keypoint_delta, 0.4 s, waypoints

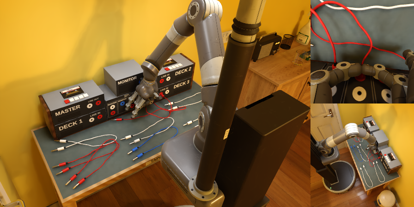R -17 945 1147, -11 98 14, -78 0 -62, 0, tips 0 -12 157, 30 96 176, 0 7 159, -30 96 176. Camera 996, 3 63 78, 100 -4 0

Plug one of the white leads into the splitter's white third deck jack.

R503494495524501520475501481t500484501i500527483m500520501r500527483
